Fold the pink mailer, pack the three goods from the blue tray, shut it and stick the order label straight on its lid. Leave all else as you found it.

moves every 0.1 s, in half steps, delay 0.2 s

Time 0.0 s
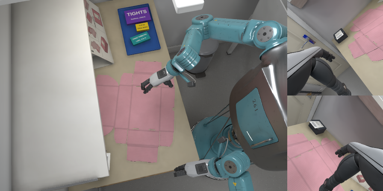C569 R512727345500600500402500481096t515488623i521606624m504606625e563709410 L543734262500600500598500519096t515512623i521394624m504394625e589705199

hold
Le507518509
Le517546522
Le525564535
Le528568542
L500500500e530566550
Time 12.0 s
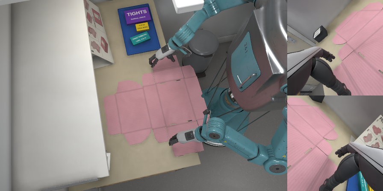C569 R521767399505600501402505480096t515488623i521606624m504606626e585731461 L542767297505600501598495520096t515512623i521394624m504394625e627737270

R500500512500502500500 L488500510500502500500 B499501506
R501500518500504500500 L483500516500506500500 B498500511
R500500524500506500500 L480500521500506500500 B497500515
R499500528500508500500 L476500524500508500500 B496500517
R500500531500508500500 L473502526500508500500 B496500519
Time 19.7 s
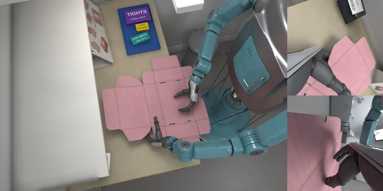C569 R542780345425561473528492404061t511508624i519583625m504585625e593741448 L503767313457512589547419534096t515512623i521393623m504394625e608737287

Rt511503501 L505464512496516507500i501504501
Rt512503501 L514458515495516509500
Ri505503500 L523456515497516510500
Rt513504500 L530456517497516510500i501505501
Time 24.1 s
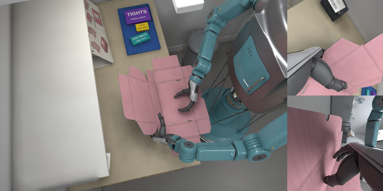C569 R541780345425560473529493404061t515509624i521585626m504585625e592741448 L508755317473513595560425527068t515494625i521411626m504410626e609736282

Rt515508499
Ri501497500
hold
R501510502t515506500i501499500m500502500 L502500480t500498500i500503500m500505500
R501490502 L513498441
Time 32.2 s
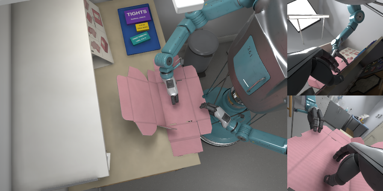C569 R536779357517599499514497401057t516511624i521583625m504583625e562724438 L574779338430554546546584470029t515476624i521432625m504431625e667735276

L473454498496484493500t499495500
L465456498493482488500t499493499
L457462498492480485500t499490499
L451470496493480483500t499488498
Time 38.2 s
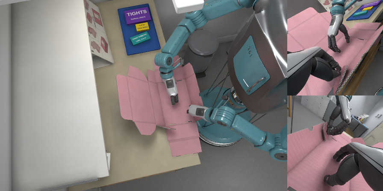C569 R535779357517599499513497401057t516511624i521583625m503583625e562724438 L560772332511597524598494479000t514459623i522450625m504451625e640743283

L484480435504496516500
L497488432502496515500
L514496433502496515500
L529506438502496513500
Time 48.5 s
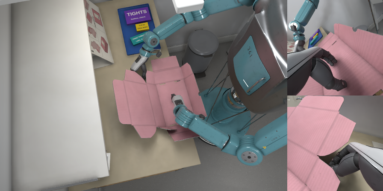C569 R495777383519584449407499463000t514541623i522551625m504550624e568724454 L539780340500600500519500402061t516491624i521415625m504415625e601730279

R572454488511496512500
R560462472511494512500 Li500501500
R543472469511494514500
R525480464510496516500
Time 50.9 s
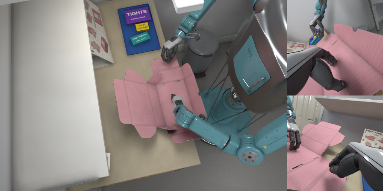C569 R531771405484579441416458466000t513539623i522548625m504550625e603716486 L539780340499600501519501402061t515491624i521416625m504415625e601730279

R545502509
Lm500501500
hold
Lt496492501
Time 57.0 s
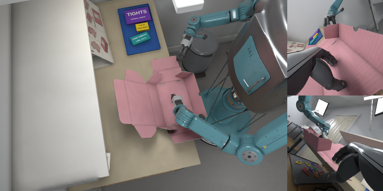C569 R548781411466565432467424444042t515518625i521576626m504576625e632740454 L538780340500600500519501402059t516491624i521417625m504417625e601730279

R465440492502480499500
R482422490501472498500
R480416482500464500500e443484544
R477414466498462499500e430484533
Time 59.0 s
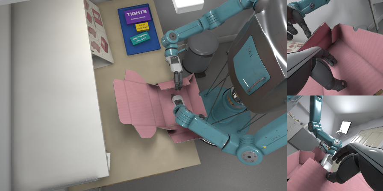C569 R535747360505574433506433426040t515521624i521576626m504576625e587739448 L538780340500600500519500402059t516491624i521417625m504417625e601730279

R487496565496508499500t500498500
R487500565494508500500
R486502569496510501500
R486508581501518498500
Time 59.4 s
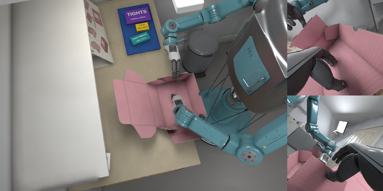C569 R533744372502572431502431428041t515520625i521576626m504576625e590737454 L538780340500600500519500402059t516491624i521417625m504417625e601730279

R488514595507524498500t500499500
R491512600515528498500
R492504589520526497500
R494500555515518498500e525476543
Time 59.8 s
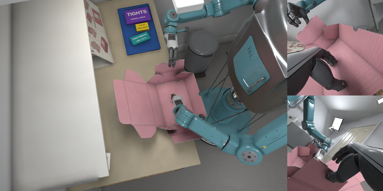C569 R531745389494572431493431428042t515518625i521576626m504576625e598736463 L538780340500600500519500402059t516491624i521417625m504417625e601730279

R496500520e508488521
hold
hold
hold
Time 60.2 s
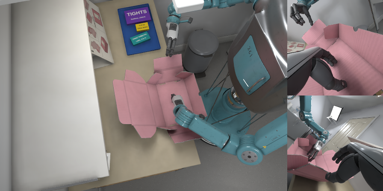C569 R529746402486579440483438423043t515518625i521576626m504576625e604731472 L538780340500600500519501402059t516491624i521417625m504417625e601730279

R503512526503520490500t500495500i500505500m500505500 L503490497t499499500m500499500
R507526554505538483500t500490500i500510500m500510500 L502460499t499496500i500503500m500502500
R520544565508546479500t500485500i500515500m500515500 L498430506t500491500i500510500m500508500
R533558558513540479500t500482500i500517500m500517500 L500418508t500487500i500513500m500511500
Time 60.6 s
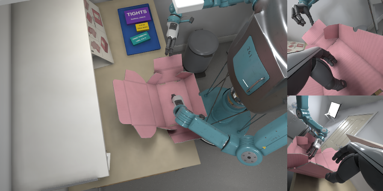C569 R529748405484580443473440424047t515516625i521578626m504578625e606731473 L539778339500600501519500402059t515490624i521416625m504417625e601730278

R545570537520524483500t501483499i500514500m500517500 L496416507500502500500t500488500i500511500m500511500
R554572516525508487500i500510500 L492420500t500494500i500503500m500501500
R538548505517500492500i500506500 L484436476t501483496i499510498m500505499
R515518500507498496500 L478458449t500499500i500501500m500503500
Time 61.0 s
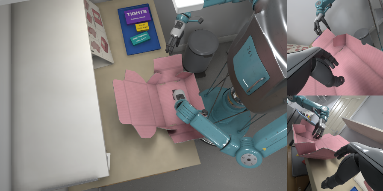C569 R537760416483588456449454428086t515496625i521597626m504598626e622727477 L538761341500600501518501402035t515478624i521429625m504428625e597727276

L471484431t500496499i500504499m500503500
L469500422498502499500t501488497i500509498m500506499
L472508421t500501501i500499501m500500501
L471510422t500494499i500503500m500502500
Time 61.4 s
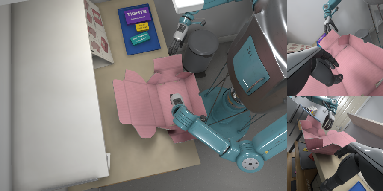C569 R541765416486591461448459425093t516493624i521600626m504601625e624726478 L533754330500600501518501402025t515472623i521433624m504430625e595722272

L469510422t499511503i500493502m500498501
L472510427
L483506453i500495501
hold
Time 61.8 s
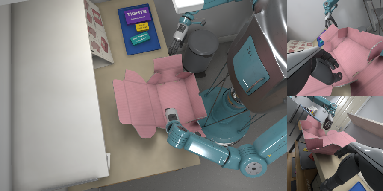C569 R540764416486591461448459425093t516493624i521600626m504601625e624726478 L526756311500600501517501401025t515472624i521433625m504432625e594717267

Lt500501500
L500500500
hold
hold
hold
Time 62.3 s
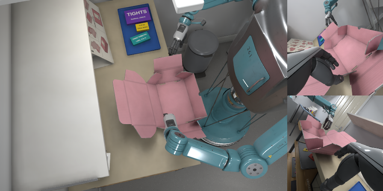C569 R540764416486591461448459425093t516493624i521600626m504601625e624726478 L525756309500600500517500401029t515475625i521431625m504431625e594716267

R501502502
L502500501
R502500501
hold
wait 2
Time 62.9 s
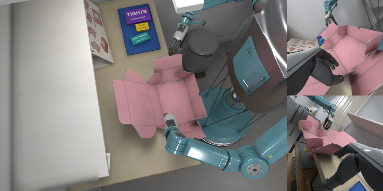C569 R541765416486591461448459425093t516493624i521600626m504601625e624726478 L526756309500600500517500401029t515475625i521431625m504431625e594716267

L500522500t500497500i500502500
L500544500t501493499i500504499m500502500
L499554502t500497500i500502500m500501500
L499550502t500501500m500501500
L501532502
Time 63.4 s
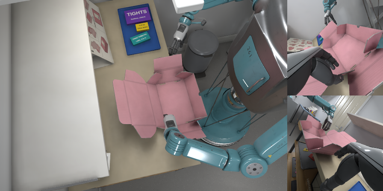C569 R541765416486591461448459425093t516493624i521600626m504601625e625726478 L526761309500600500517500401026t515473624i521432625m504431625e594718267

Lt500502500
hold
Lt500497500i500503500m500502500
Lt500495500i500505500m500505500
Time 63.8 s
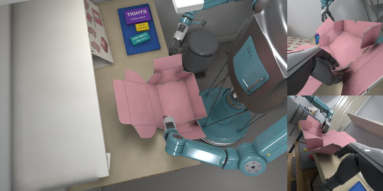C569 R541765416486591461448459425093t516493624i521600626m504601625e624726478 L526767310500600500517500401026t515474624i521433625m504432625e595720269

Li500505500
Lt500496500i500506500m500505500
Lt500496500i500506500m500505500
Lt500496500i500506500m500505500
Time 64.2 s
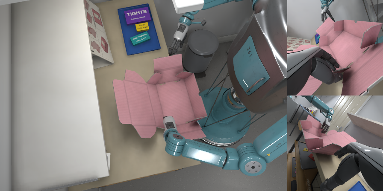C569 R541765416486591461448459425093t516493624i521600626m504601625e624726478 L526767309500600500517500401017t515469624i521438626m504437625e595720269

Lt500496500i500506500m500505500
Lt500496500i500506500m500505500
Lt500496500i500506500m500505500
Lt500496498i500504498m500502499
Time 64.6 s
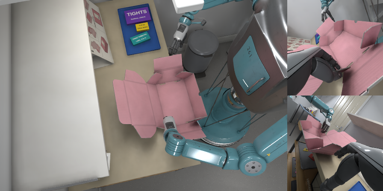C569 R541765416486591461448459425093t516493624i521600626m504601625e624726478 L526767309500600500517500401007t515465624i521444626m504442625e595720269

Lt501484494i499510495m500505497
Lt503473488i499516491m501509495
L502502501t504471486i498518490m501510494
L512502510i500518491m501510495
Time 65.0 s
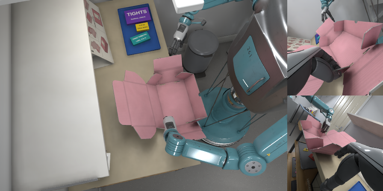C569 R541765416486591461448459425093t516493624i521600626m504601625e625726478 L526767309500600500517500401001t515462623i521449625m504444625e595720269

L522504517i502519491
L529506521
L530510519m500507497
L529516515
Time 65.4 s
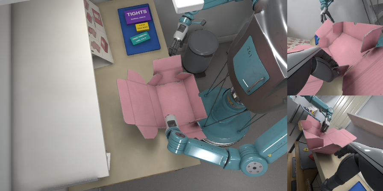C569 R541765416486591461448459425093t516493624i521600626m504601625e624726478 L529767312499600500517500401000t515460623i520448625m505447623e598721268

L528522512
L525524514t503475488i499521489
L521526513
L514526508
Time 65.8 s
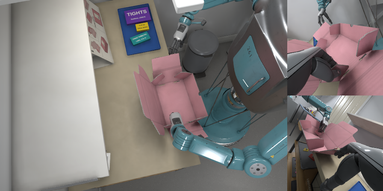C569 R541765416486591461448459425093t516493624i521600626m504601625e624726478 L534770315499600500517500401000t516459623i520448625m505447623e601723267

L507526504
L502526501
L501526498t501474488m500504499
L501522498
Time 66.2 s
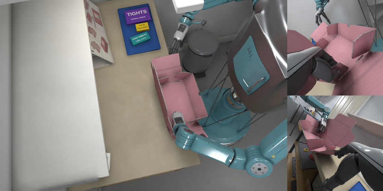C569 R541764416486591461448459425093t516493624i521600626m504601625e625726478 L536774316499600500517501401000t518460623i522448625m505448623e604725268

hold
hold
R503486476499504498500t500497500i500504499m500502500 Lt502474487i498519490m500506497
R510472453495510496500
R518470441493514496500t500496499i500506498m500505500
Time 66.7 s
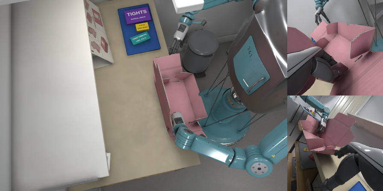C569 R541765416486591461448459425093t516493624i521600626m504601625e624726478 L536774316499600501517501401000t518460623i522448625m505448623e604726268

R522478440492516498500
R524480440492518498500i500502499
R523482438490518497500i500501500
R521490437490520497500e549536427
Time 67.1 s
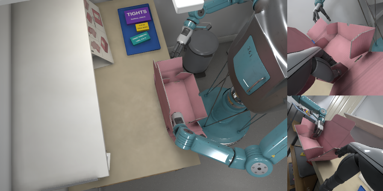C569 R545759406484590458441458431096t516489623i521605624m504606626e628728475 L536774316499600501517501401000t517459623i520448625m504448623e604726268

R521500437488522498500e558536411
R521504437488524498500i500501500
R520506441489524497500
R515512448486530498500e566502413
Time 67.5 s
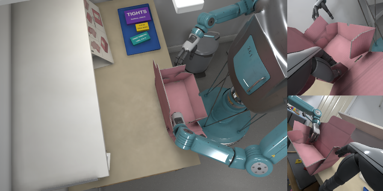C569 R550757391478586454430453446096t516488623i521606624m504606625e641736456 L536774316499600501517501401000t517459623i520448625m504448623e604726268

R513522458485538502500e568488424
R510524467486538506500i502502499e564482431
R506522475491534510500e554480431
R502522478495532511500e546478428
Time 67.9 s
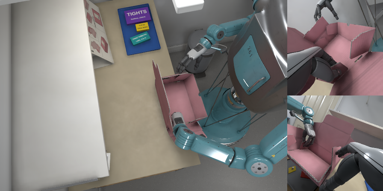C569 R553759382469582452420450466096t515488623i520605624m504606625e652736443 L536774316499600501517501401000t517459623i520448625m504448623e604725268

R502520478495528511500e536480436
R502516486496518507500e516490467
R500510494e499500502
R499506498502500499500e491506522
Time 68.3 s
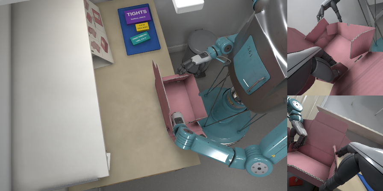C569 R553762377451575456420441490096t515488623i521605624m504606625e662732428 L536774316499600501517501401000t517459623i520448625m504448623e604726268

Re488508528
Re485508529
Re485508531
Re485508531
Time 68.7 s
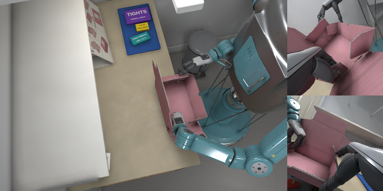C569 R553762377448574457420440493096t515488623i521605624m504606625e661732430 L536774316499600501517501401000t517459623i520448625m504448623e604726268

Re482508532
Re478508537
Re475508541
Ri501502499e470508545
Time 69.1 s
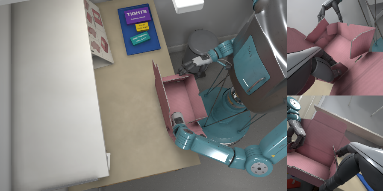C569 R553762377448574457420440493096t515488623i521605624m504606625e658733438 L536774316499600501517501401000t517459623i520448625m504448623e604726268

Re461508553
Re453510561
R489502497502504494500t500503501i501498500m500496500e440516555
R470494487501516484500e431530515
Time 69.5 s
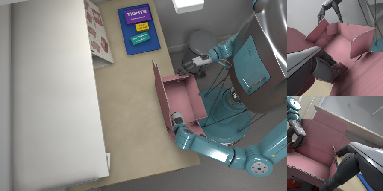C569 R553762377449574457420440492096t515488623i521605624m504606625e654734444 L536774316499600501517501401000t517459623i520448625m504448623e604725268

R457490477504522474500t500504502i500496501m500496500e433538472
R457492470504518474500t500508502i500499500m500501500e435538453
R463496470507510477500t500515503i500496501m500499500e434532462
R473504473509502478500t500519503i500494502m500497501e437524473
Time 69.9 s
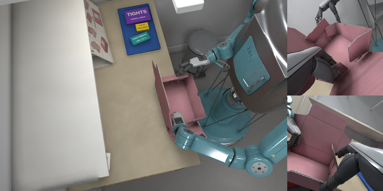C569 R549761375452579462415448501096t515490624i521601626m504603625e642740447 L536774316499600501517501401000t517459623i520448625m504448623e604726268

R480508475509496476500t501512502i500498501m500498501e440518478
R487512480512496474500t501505500i501500500m500499500e434516484
R491514483514496473500t502496499i501503499m500502499e427514487
R493514488516498474500t501497499e427510487
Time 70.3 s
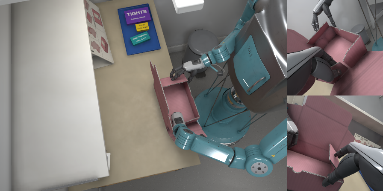C569 R544761370463587467408461502079t513505627i520596627m504601626e630745440 L536774316499600501517501401000t517459623i520447625m504448623e604725268

R494510492518496468500t501497500i501503499m500501500e424506482
R493498496520488454500t501496500i501504499e392498478
R489490501526474447500t501494499i501504498m500495500e365486485
R483492509537452455500t500493498e366476495
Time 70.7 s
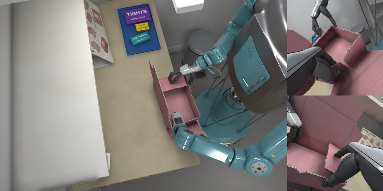C569 R543762368480595476402479498083t514501626i520596627m504603625e615747437 L536774316499600501517501401000t517459623i520447625m504448623e604725268

R479498515538438470500i500498498m501494500
R483502514531440486500t500498500i500500499m501498501
R488506513524448497500t500511502i500499500m501496501
R488508511520450502500t501526502i500490502m501492501
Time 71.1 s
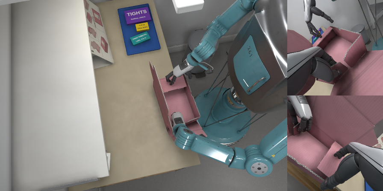C569 R541759370510599501407510466087t515494624i521596627m503596624e587742436 L536774316499600501517501401000t517459623i520447625m504448623e604725268

R488508511519450506500t501526500i500489502
R488508511516450509500t501528498i500483502m500491500
R488508513512450514500t501521496i500483500m500491499
R488508513510448516500t499481499i500505497m500505500
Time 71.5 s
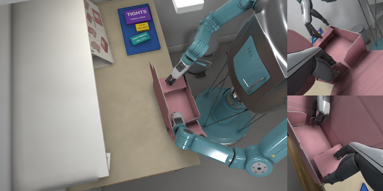C569 R538760373502598517423513438058t516517626i521591628m504589625e581738442 L536774316499600501517501401000t517459623i520447625m504448623e604725268

R490508514507450519500t499479500i500504496m500502500
R490510514497456524500t499476500i500510496m500506500
R488514511488460528500i500507497
R488514511485462529500
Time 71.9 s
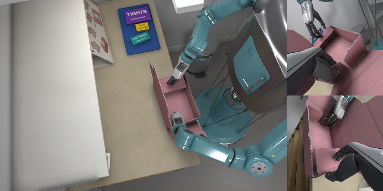C569 R536760375485597520444509418059t515513625i521586626m504589625e580735449 L536774316499600501517501401000t517459623i520447625m504448623e604725268

R487516509481462530500t500501500i500497501m500499500
R482520505469456533500t500507500i500491502m500497500
R479520502471454535500t501515500i500486502m500495500
R480516496491456531500t501524498i500482500m500492500 Li499521489
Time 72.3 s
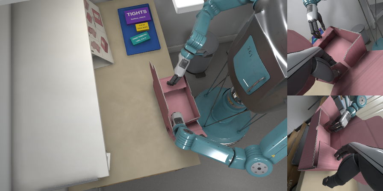C569 R533762376462592503468490406071t515505624i521592623m504590625e585731463 L536774316499600501517501401000t517459623i520447625m504448623e604725268

R483514489511460526500t501523497i500482499m500491499
R484518483518466524500t499494500i500499500m500497500
R489522482518472524500t499490501i500502500m500498500
R494524484516478524500t500489501m500499501
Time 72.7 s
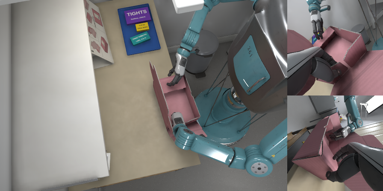C569 R529765373446582480503478403040t516525624i521578625m504582625e583723471 L536774316499600501517501402000t517459623i521447625m504448623e604725268

R497526491513486520500t500498500i501500500m500496500
R497526497507494519500t501507499i501495500m500499500
R498524501506498514500t500509499
R498518501508496509500
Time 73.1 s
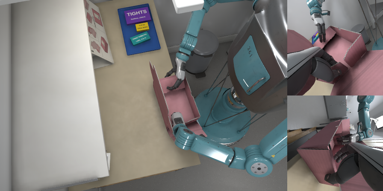C569 R528769370437574479521490403051t515514625i520580625m504579625e579722469 L536774316498600501517501401000t518459623i521448625m504448623e604725268

R496512501507492504500t502509499i500496500m500499500
Rt503510499i500496500m500498500
Rt503511499i500496500m500497500
Rt502512499i500495500
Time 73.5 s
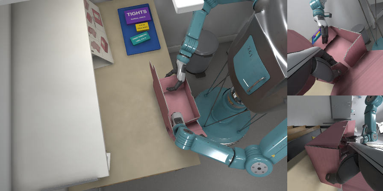C569 R528771370432570479525495403046t514517624i521576625m504579625e579724468 L536774316498600501517501402000t518459623i521448625m504448623e604725268

Rt502513498i500494499m500497499
Rt503514498i500493499m500497499
Rt503515498i500493499
Rt503516498i500493499m500498500 L504516501
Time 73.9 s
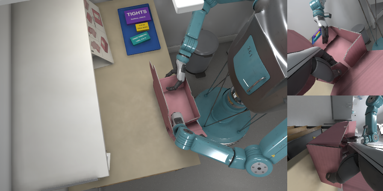C569 R527772371432570479525496403041t514519624i521574625m504576625e579723468 L536774316498600501517501402000t518459623i521448625m504448623e604725268

R498508499502502499500t504517497i500493499 L504514501
R498512501t504517496 L504510499
R499514502502502501500t504520496i500490498m500496500 L504508499
R499512502502504501500t504520496i500490498 L504506501
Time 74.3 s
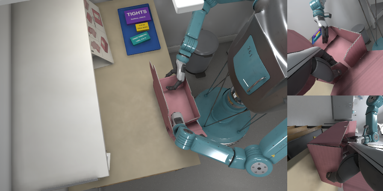C569 R527772371432570480525497403036t514521624i521571625m504573624e579723468 L536774316499600501517501402000t518459623i521448625m504449623e604725268

R501508502502504499500t505519496i500491498m500495499 L504502501
R499504504502502499500t505518495i500490497m500495499 L502500501
R498502508t504517495i500490497m500495499 L501500502
R497500510i499490497m500495499
